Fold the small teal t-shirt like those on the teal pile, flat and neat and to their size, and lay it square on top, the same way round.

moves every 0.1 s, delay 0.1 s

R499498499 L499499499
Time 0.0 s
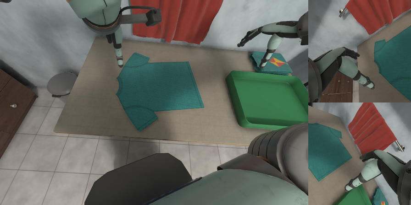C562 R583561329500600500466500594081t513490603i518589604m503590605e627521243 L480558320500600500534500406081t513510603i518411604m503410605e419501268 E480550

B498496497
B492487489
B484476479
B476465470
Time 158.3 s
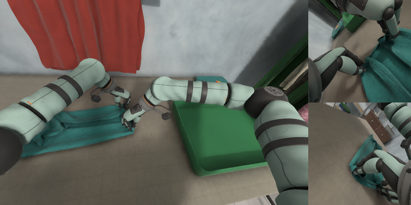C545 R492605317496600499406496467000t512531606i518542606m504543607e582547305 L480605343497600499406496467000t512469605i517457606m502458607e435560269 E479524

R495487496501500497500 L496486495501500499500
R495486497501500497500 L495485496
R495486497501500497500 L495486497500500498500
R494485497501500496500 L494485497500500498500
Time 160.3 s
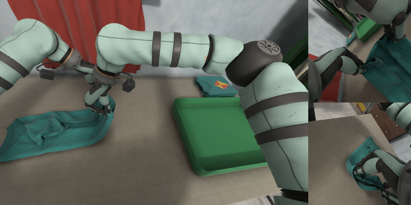C545 R473576310527596509409529469000t512531606i518542606m504543607e553522305 L462576337511599504406512467000t512469605i517457606m502458607e414553262 E479524

R489493495502500497500 L490492495501500499500
R490493496501500497500 L491493495501500498500
R492494496 L492494495
R493495496501500499500 L494495496500500499500
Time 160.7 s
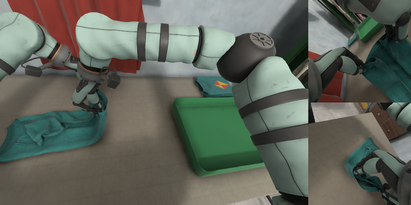C545 R469574309531594510411533469000t512531606i518542605m504543607e547521304 L458574336513599505406514468000t512469605i517457606m502458607e411553261 E479524

R496496498501500499500 L497496498
hold
hold
hold
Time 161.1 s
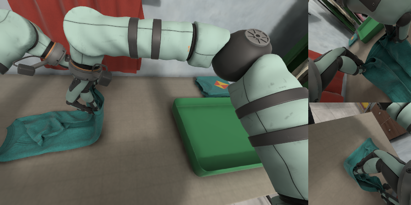C545 R467573308533594511411535469000t512531606i518542605m504543607e545520303 L456573335514599505407515468000t512469605i517457606m502458607e410553260 E479524

hold
hold
R502499499 L502499499
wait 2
L500498499
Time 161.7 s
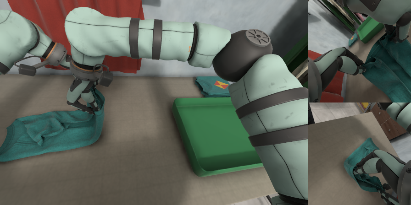C545 R467573308533594511411535469000t512531606i518542605m504543607e545520303 L456573335514599505407515468000t512469605i517457606m502458607e410553260 E479524

hold
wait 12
R501498499 B500503500
B500512500
B501525500
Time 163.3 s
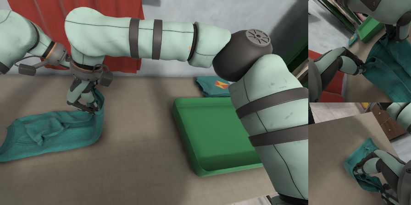C545 R467573308533594511411534469000t512531606i518542605m504543607e545520303 L456573335514599505406515468000t512469605i517457606m502458607e410553260 E479524

B501538500
B501549500
B501556500
B501560500
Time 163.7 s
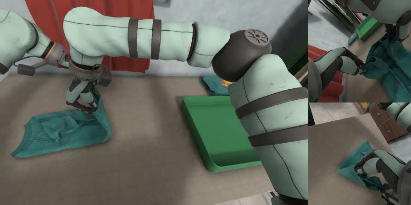C545 R466573308533594511411534469000t512531606i518542605m504543607e541520302 L456573335514599505407515468000t512469605i517457606m502458607e406553259 E479524

B501559500
B502555500
B502547501
B501537501
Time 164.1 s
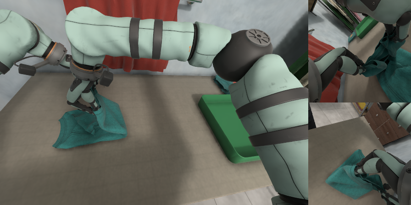C545 R467573308533594511411535469000t512531606i518542605m504543607e543520303 L456573335514599505407515468000t512469605i517457606m502458607e409553260 E479524

B500525500
B500511500
hold
hold
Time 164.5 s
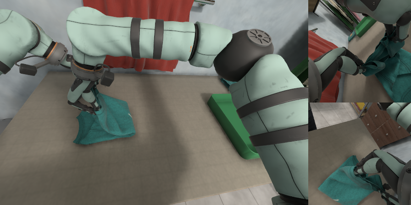C545 R468573308533594511411535469000t512531606i518542605m504543607e547520304 L457573335514599505407515468000t512469605i517457606m502458607e412553261 E479524

hold
hold
hold
hold
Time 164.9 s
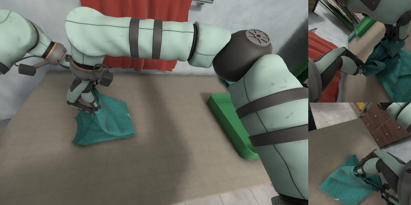C545 R467573308533594511411535469000t512531606i518542605m504543607e545520303 L456573335514599505407515468000t512469605i517457606m502458607e410553260 E479524

L502498499
hold
hold
hold
